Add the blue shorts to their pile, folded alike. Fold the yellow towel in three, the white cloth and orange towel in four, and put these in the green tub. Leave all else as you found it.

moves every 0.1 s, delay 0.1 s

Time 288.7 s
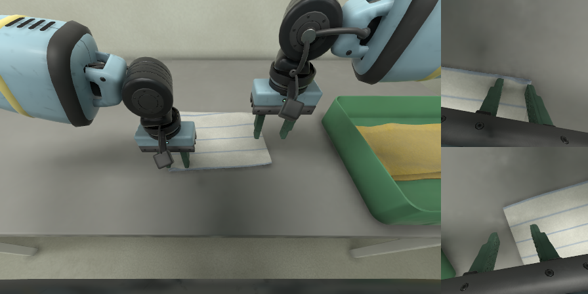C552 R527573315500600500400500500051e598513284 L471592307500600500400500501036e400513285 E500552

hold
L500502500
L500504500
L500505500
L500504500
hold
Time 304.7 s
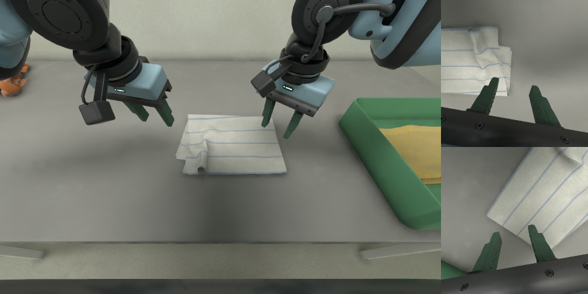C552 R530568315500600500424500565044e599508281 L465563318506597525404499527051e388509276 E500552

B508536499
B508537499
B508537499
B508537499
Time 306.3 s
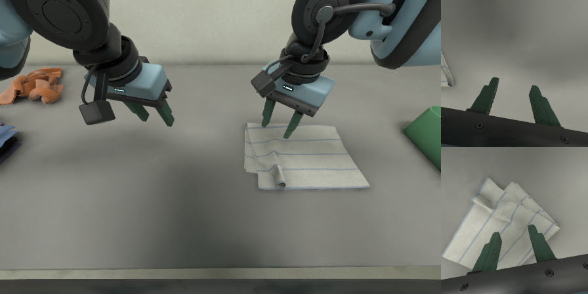C552 R530568315500600500424500565044e599508281 L465563318506597525404499527051e388509276 E500552

hold
hold
R499501496500504500500 L496498501501501499500
R498502491500509500497 L492494502503502499500
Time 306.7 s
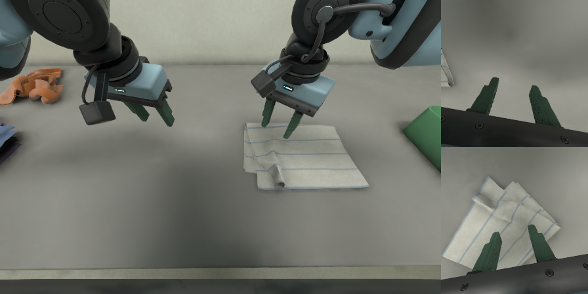C552 R530568314500600500426500568044e599508280 L464562318507596526404500527051e388509275 E500552

R496504486500514500500 L488491503505503498500e485507491
R495505483500516500500 L485490504506504498500e482513491
R495506483500518500500e501501500 L483490506507504498500
R495506484500518500497e503507502 L484489506507504498500
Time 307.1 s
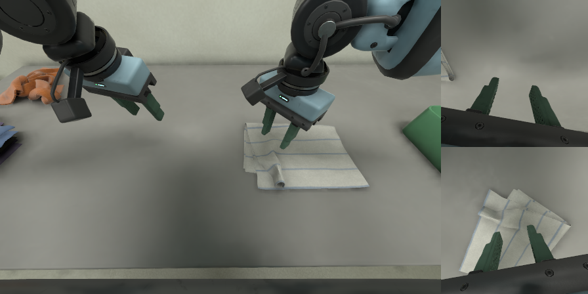C552 R528571307500600501445500584038e599507280 L457558320512593534406500533051e380513271 E500552

R496508485499518500500 L484488506507504497500
R496508487499518500500 L484488506506504497500
R496509488500518500500 L484489506506504498500
R496509490500518500500 L485489506507505498500
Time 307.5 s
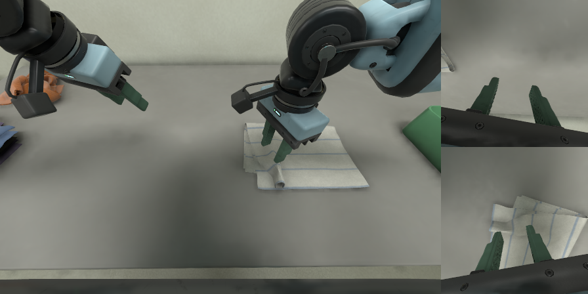C552 R526574302500600500466500594038e599508281 L451553323517590541407500538051e373515265 E500552

R497509491500516501500 L485489506508506497500
R496510492500514501497 L484489507509507495500
R496511493500511500500 L484489507510509494500
R496512494499508500500 L484489507511511493500
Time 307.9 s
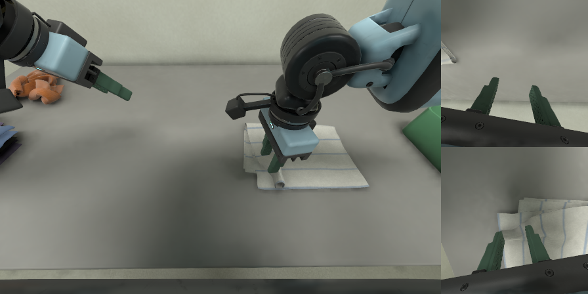C552 R524578298500600500487500599035e598508281 L445548325528582550412501548051e365520256 E500552

R497513495499508500500e496500502 L485489507512512492500
R498513496500508500500 L485489507512511493500
R498510497501506500500 L488491506510509494500
R499507498500504500500 L492493505507506496500
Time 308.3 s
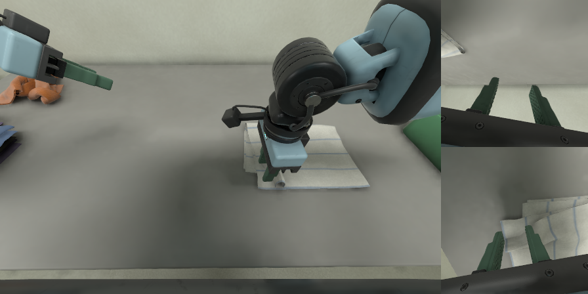C552 R523583296500600500498500600035e597509282 L439544328544569557421500561051e359527246 E500552

R499504499 L496497503503503498500
hold
hold
hold
R502507500500500500496 L500500500
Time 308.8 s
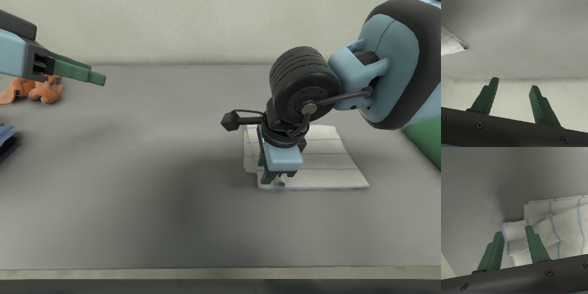C552 R523584296500600500499500600035e596509283 L437543329547567557423500564051e358528245 E500552

R503514499500500500494
R503517498
R502516498
R501510498
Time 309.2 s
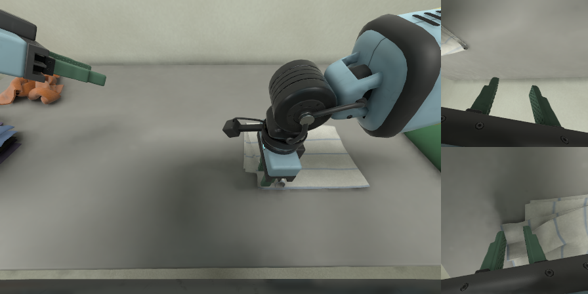C552 R524589296500600500499500600029e597512284 L437543329547567557423500564051e358528245 E500552

R501503499
hold
hold
R500502500
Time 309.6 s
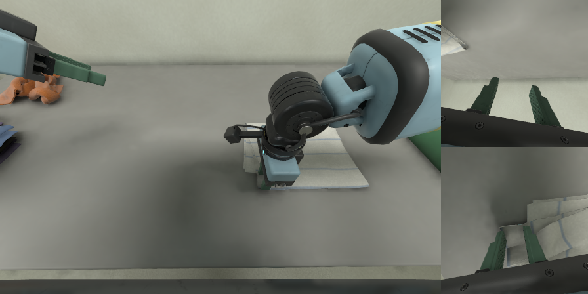C552 R524591295500600500499500600029e597513284 L437543329547567557423500564051e358528245 E500552

R500504500
R500505500
R500505500
hold
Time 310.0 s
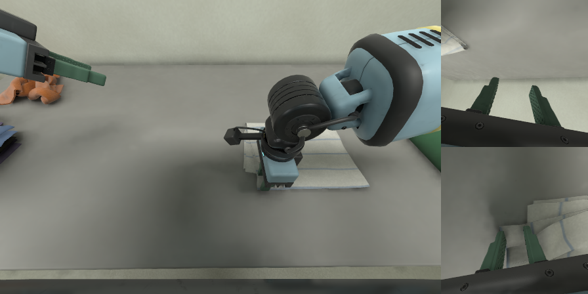C552 R525593295500600500499500600029e597514284 L437543329547567557423500564051e358528245 E500552

L500500500
hold
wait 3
R500502500500500500494
hold
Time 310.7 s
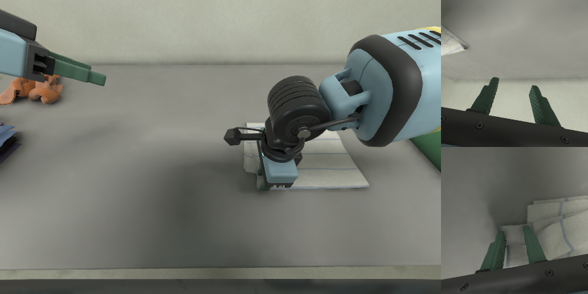C552 R524593296500600501499499600023e597514284 L437543329547567557423500564051e358528245 E500552

hold
hold
R500502499499500500494
hold
hold
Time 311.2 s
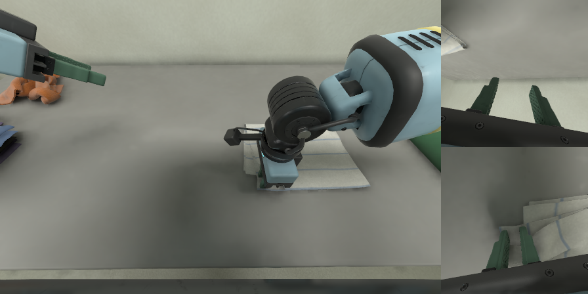C552 R524593295500600501499499600018e597514284 L437543329547567557423500564051e358528245 E500552

hold
R500502500499500500493
hold
hold
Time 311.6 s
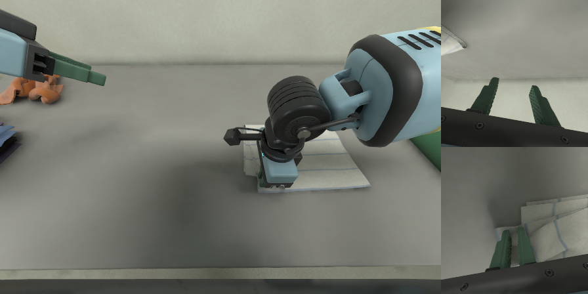C552 R524593296500600500499500600011e597514284 L437543329547567557423500564051e358528245 E500552

hold
R500503499500500500495
R500503499500500500495
R500502499499500500495
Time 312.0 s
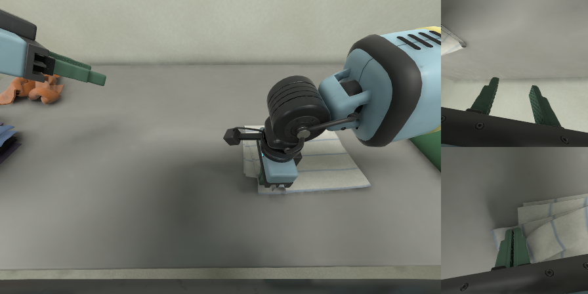C552 R524593296500600501499499600000e597514284 L437543329547567557423500564051e358528245 E500552

hold
hold
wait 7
R500499499
R500495499500500500510
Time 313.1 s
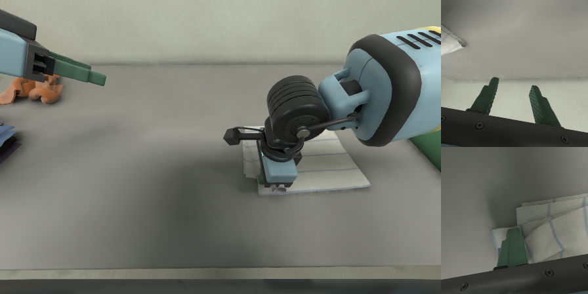C552 R524592295500600500499500600000e597513284 L437543329547567557423500564051e358528245 E500552

R500493499500500500508
R500493497500500500519
R500496493e501495498
R501499489500500500512e501496498
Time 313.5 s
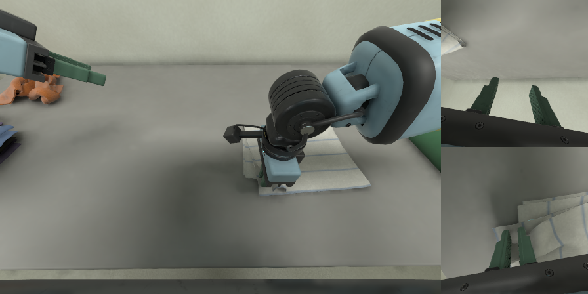C552 R524590294500600500499500600022e597512284 L437543329547567557423500564051e358528245 E500552

R500503491e502497499
R500504494
R500503497
hold
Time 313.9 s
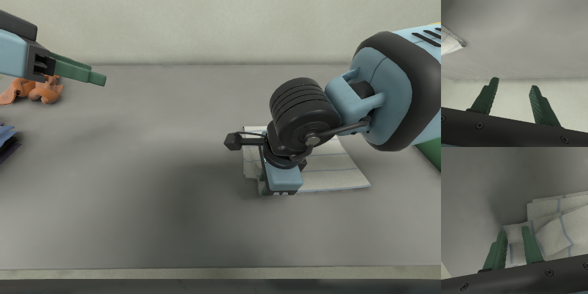C552 R525591291500600500499500600024e597512283 L437543329547567557423500564051e358528245 E500552

hold
hold
R499501500
R498503500
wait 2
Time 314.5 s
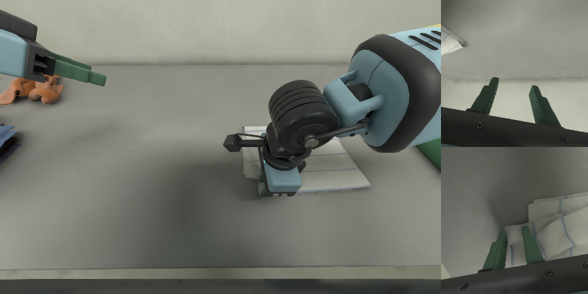C552 R524592291500600500499500600024e596512284 L437543329547567557423500563051e358528245 E500552

hold
R500501500
R500503500
R500504500
R500504500
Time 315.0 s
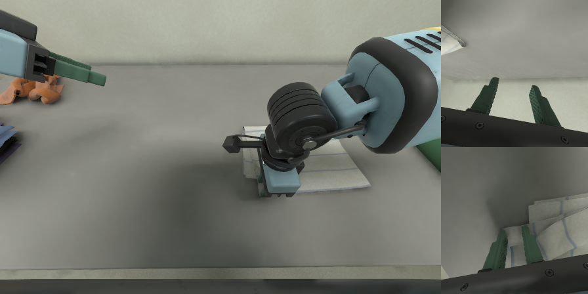C552 R524593291500600500500500600025e596512284 L437543329547567557423500564051e358528245 E500552

hold
hold
hold
R500503500499500500495
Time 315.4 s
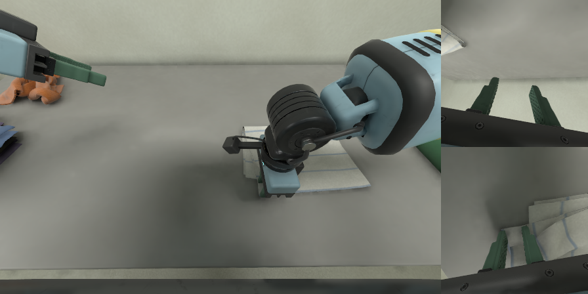C552 R524593291500600501500499600024e596512284 L437543329547567557423500564051e358528245 E500552

hold
hold
hold
R500503499499500500495
hold
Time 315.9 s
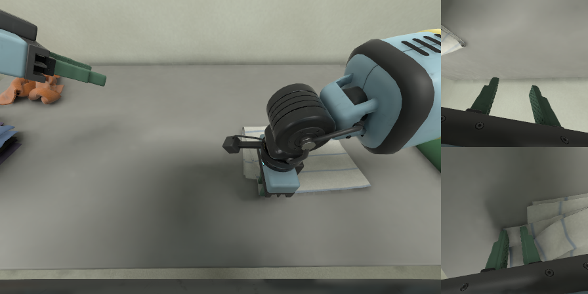C552 R524593291500600500500500600015e596513284 L437543329547567557423500564051e358528245 E500552

hold
hold
R500503499499500500492
R500503499499500500492
R500503499500499500495
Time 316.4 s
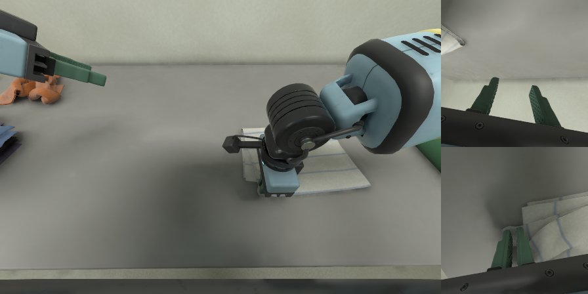C552 R524593291500600500500500600005e596513284 L437543329547567557423500564051e358528245 E500552

hold
R500503499499500500500
hold
hold
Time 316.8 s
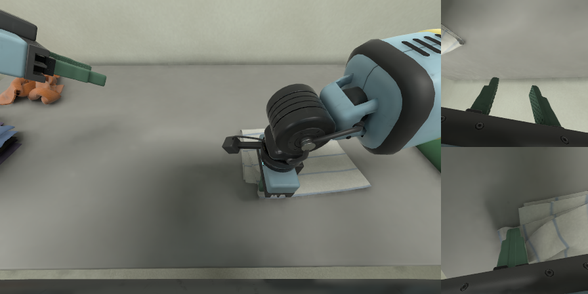C552 R524593291500600501499499600000e596513284 L437543329547567557423500564051e358528245 E500552

hold
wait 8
R501493499499500500510
R501484499499499500515
R501481500500494500500
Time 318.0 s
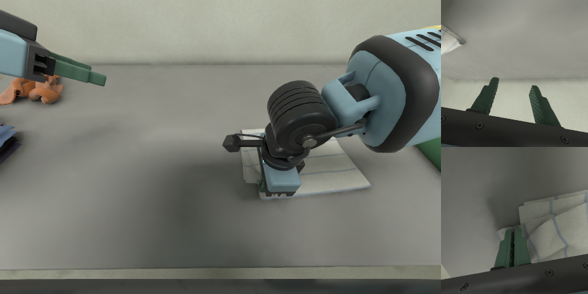C552 R524590291500600500499500600015e597511283 L437543329547567557423500564051e358528245 E500552

R501484500500488500506
R502488499500484500500
R503491499500482500505e505496496
R505493498500482500500
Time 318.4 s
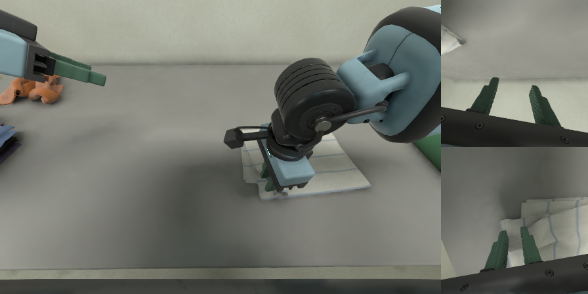C552 R525584291500600500477500597026e599510282 L437543329547567557423500564051e358528245 E500552

R505494497500482500507
R506496497500481500500
R506497497500481500506
R506498497500481500500
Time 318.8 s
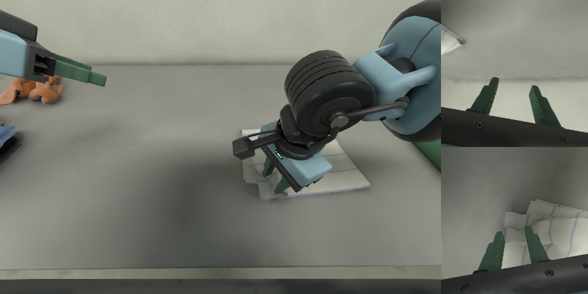C552 R528582289500600500448500586039e602511280 L437543329547567557423500564051e358528245 E500552

R505498497500482500503
R505499498500482499500e505499497
R505500499500482499504
R504500499500481500500
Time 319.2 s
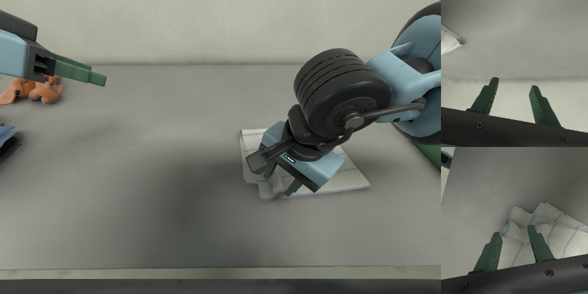C552 R530581288500600500429500571046e604511279 L437543329547567557423500564051e358528245 E500552

R504500498500481500503
R504501498500482500500
R504501498500482500503
R504501499500481500500
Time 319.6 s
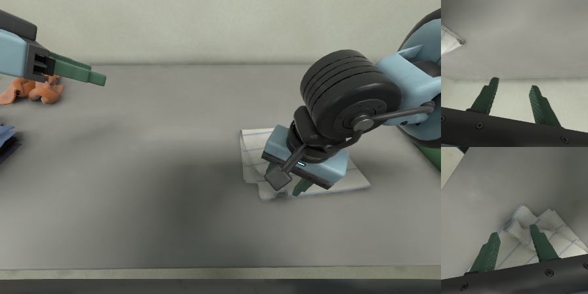C552 R531582288500600500412500548052e607514278 L437543329547567557423500564051e358528245 E500552

R504501499500481500503e502501498
R503501499500482500500
R503501498500482500503
R504502498500481499500
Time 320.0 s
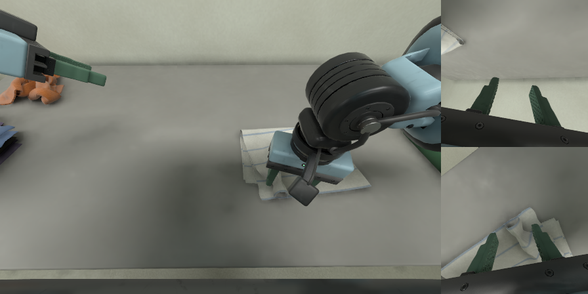C552 R533582287500600500402500519058e608515278 L437543329547567557423500564051e358528245 E500552

R504503499500482499500
R502503500500486500500
R502502500500490500500
R501501499
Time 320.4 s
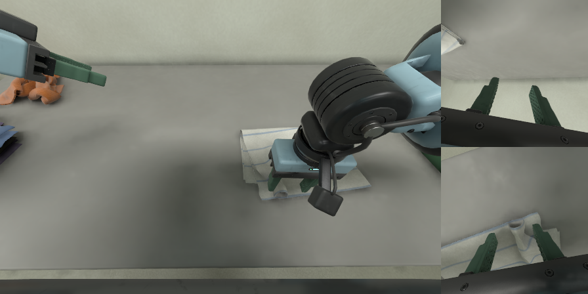C552 R534583287500600500400500500058e610517277 L437543329547567557423500564051e358528245 E500552

R500500499500499500503
R500500500
hold
hold
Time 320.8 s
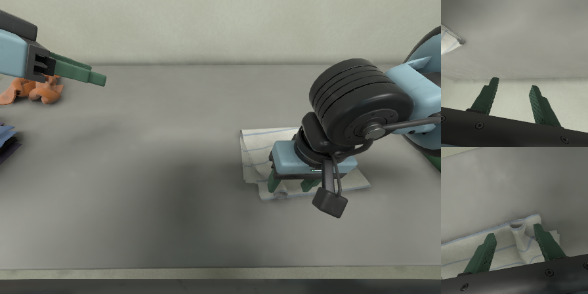C552 R534583287500600500400500499061e610517277 L437543329547567557423500564051e358528245 E500552

hold
R497508502500500500491
R495516503500500500485e494504506
R496520503
R499518501
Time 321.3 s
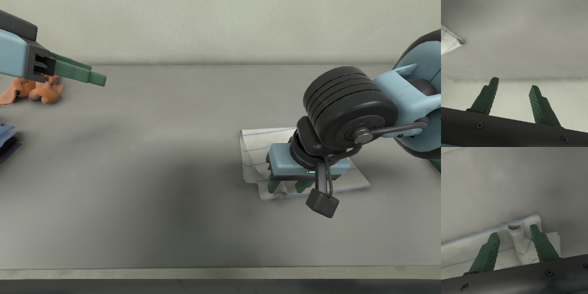C552 R533588287500600500400500499046e608519279 L437543329547567557423500563051e358528245 E500552

R500512500
hold
hold
hold
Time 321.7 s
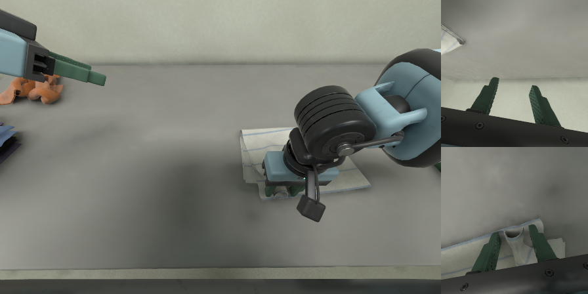C552 R533592288500600500400500499046e608520280 L437543329547567557423500564051e358528245 E500552

R500500500500500500491
hold
hold
hold
R500500500500500500490
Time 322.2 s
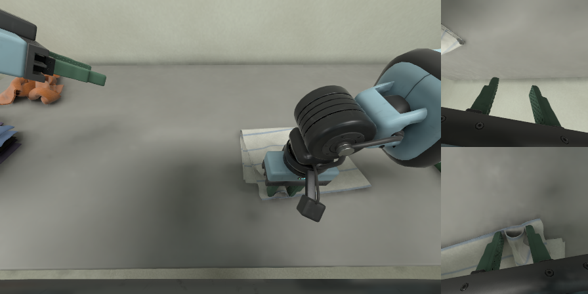C552 R533592288500600500400500499037e608520280 L437543329547567557423500564051e358528245 E500552

hold
hold
hold
R500500500500500500490
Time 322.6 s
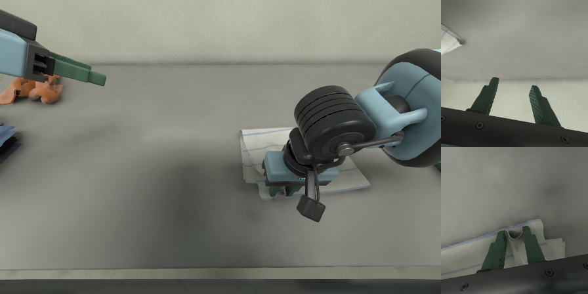C552 R533592288500600500400500499027e608520280 L437543329547567557423500564051e358528245 E500552

hold
hold
hold
R500500500500500500491
R500500500500500500491
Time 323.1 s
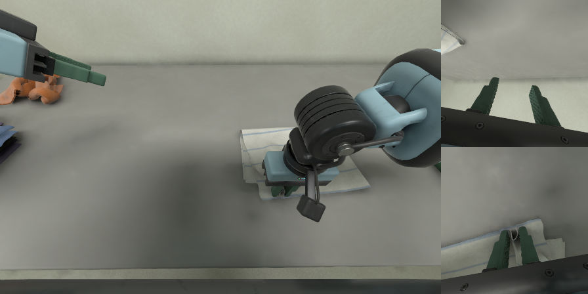C552 R533592288500600500400500499011e608520280 L437543329547567557423500564051e358528245 E500552

R500500500500500500495
hold
hold
hold
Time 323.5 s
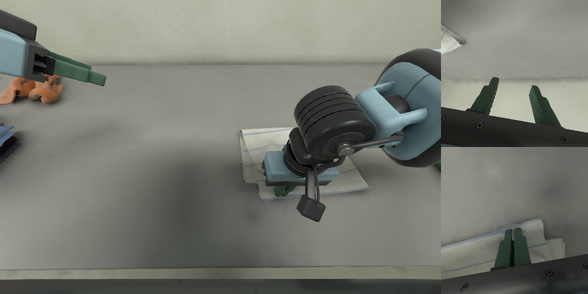C552 R533592288500600500400500499003e608520280 L437543329547567557423500564051e358528245 E500552

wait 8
R502489503502500500500 L500500500501502499500
R503477507504500500500 L500500500502504498497
R503465512506500500500 L500499500503506498500
R504458516507500500500e505478488 L500499500503507497500
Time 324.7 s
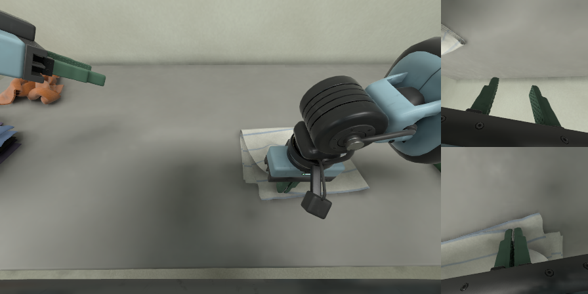C552 R534583291500600505400500500003e609516278 L437543329551565556426500568048e358529244 E500552

R505455519507500500500e505477487 L500499500503507496500
R504455521508499500500e504484490 L500499499504507496500
R503457524510497501500e504497495 L501498500504507496500
R503459527511495501500e503502498 L500498500503506496497
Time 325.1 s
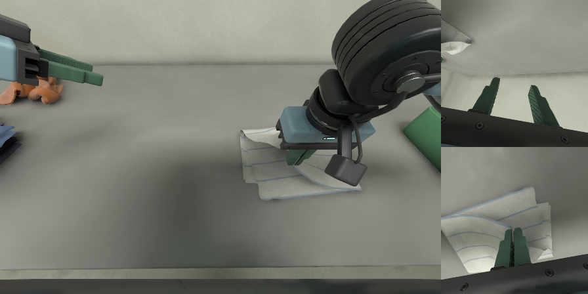C552 R535566298499599516400500498003e611510273 L438542329560559554433500574048e357531241 E500552

R504460532512494501500e503497496 L500498500503505496500
R503460535512493501500 L501497499503505496500
R502460536512493502500 L502497499503506496500
R502461536513493502500 L501497500503506496500
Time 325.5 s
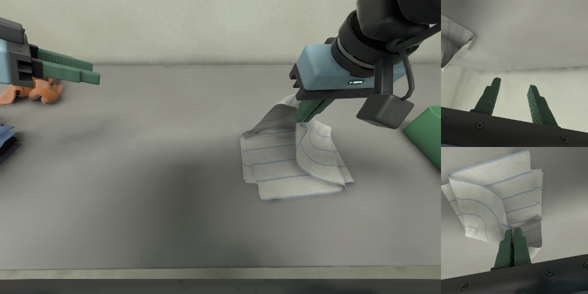C552 R537547314494594534401498487003e612508272 L438541329568552551440501580045e356533240 E500552

R502461534513494502500 L501497500503505496500
R501461531513494501500 L502497499504505495497
R501460524512493501500e498502503 L502496499504505495500
R500460517512493503500e500504502 L501496500503506496500
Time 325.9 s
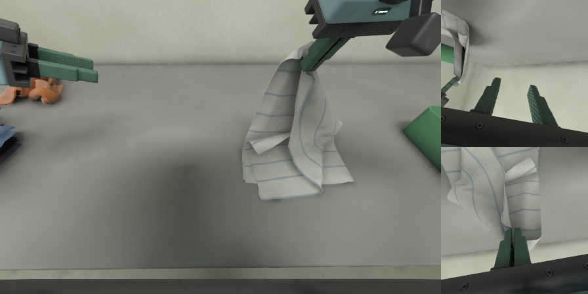C552 R537530327488586549403500477003e611507272 L439540329575545548446500584042e355534239 E500552

R499460511510493507500 L502496500502506496500
R497459506508492510500 L502497499502507495500
R493457503506491512500 L502496499502507495500
R488458503506490514500 L502496499502508495500
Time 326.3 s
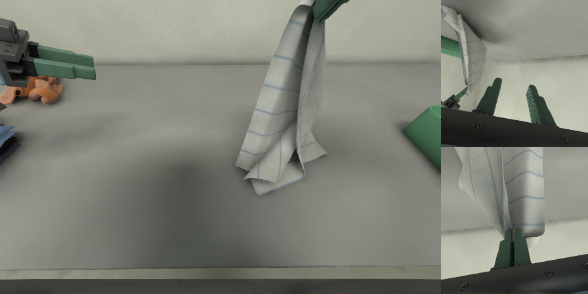C552 R536514330474578557406492467003e613507271 L439538328582539542454501589042e356536240 E500552

R484458503506490514500 L503496500502508495500
R482458502506490514500 L503496500502508494497
R479458502505491514500e493495503 L503495499503507494500
R478458502505491514500 L503495499502507495500
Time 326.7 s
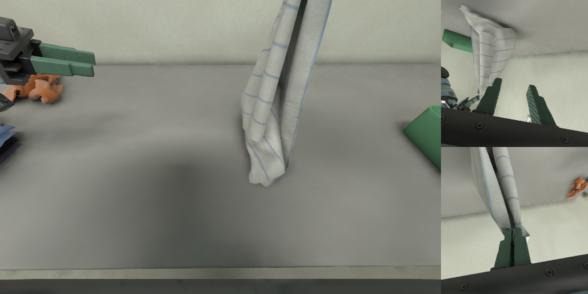C552 R528494332448564557416475452003e610506272 L440536328590530533466501594039e356537242 E500552

R478457500506490514500 L504496499502508495500
R479460500505490514500 L504495500502507495500e503500508
R480461501504491514500 L504496499502507495500e503501507
R482461500502491514500 L504495499502507495500e504503510
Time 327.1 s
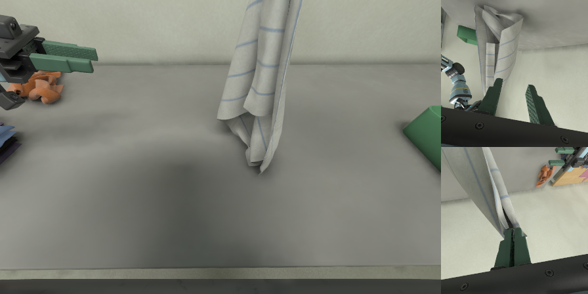C552 R520478332431549553428465440003e605504275 L442535328594524525475500597039e358538246 E500552

R483462499497490513500 L504496499501507495500e504508509
R483463498493489512500 L504495499501506495497e504508509
R482463496492489511500 L504495500501506495500e504508508
R482465495491489511500 L505496499501506495500e505508510
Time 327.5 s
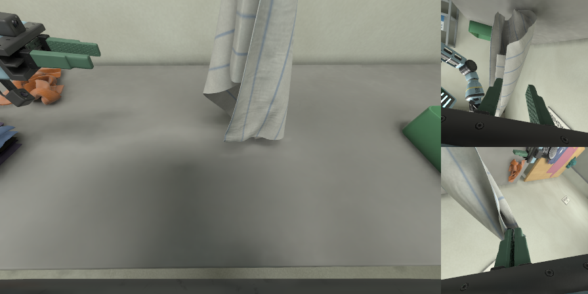C552 R513462332416538539446449433003e594500279 L444533327597516515484500599036e360541250 E500552

R483464493491489511500 L505495499501506495500e505506510
R483466493492490511500 L505495498500506495500e505507509
R483465491492490511500 L505495498500506495500e505509508
R483467491492490511500 L504495499500505495500
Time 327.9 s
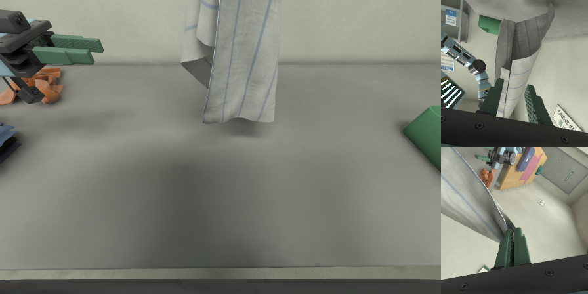C552 R504445328405526519468432434003e581493280 L446530327600507506494500600036e362545254 E500552

R486475493493492509500 L504496499501504497500
R491483495495494506500 L503497500501503498500
R496491497 L502499500500502499500
R499497499
